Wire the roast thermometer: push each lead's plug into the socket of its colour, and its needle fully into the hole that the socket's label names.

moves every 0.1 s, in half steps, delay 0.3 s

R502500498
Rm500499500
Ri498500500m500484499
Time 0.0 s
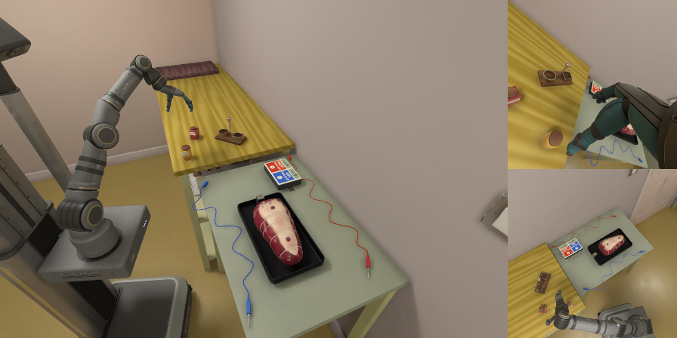C539 R418618498500600500600500506081t513490603i518589604m503590605e369610429

Ri496500500m500463488
Ri496500500m501452468
Ri497500500m502463463
Rm502483472
hold
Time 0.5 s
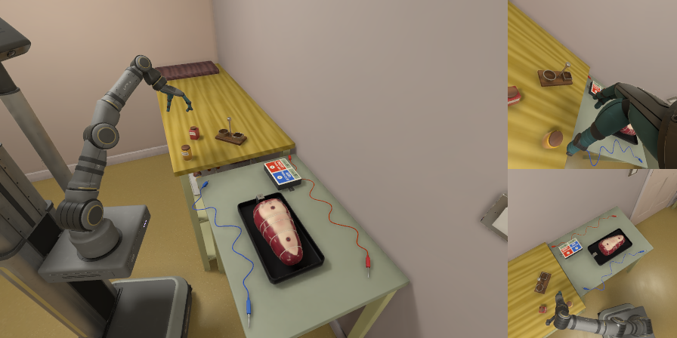C539 R418618498500600500600500506079t513490603i516589604m503573604e369610429

Rm500498494
Rm500499495
R507504487502502500500t500506501i499495501
R514518469506506500500t500511501i500489501
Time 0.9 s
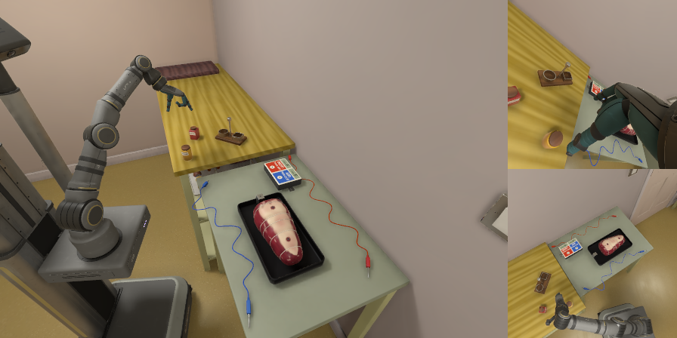C539 R418618498500600500600500506061t513490603i513589604m505537566e369610429

R524540444510512501500t500512501i500488501
R534564417514518501500t500513500i500487500
R541586403518522501500t500512500i500487500
R544602394520524498500t500512500i500488500
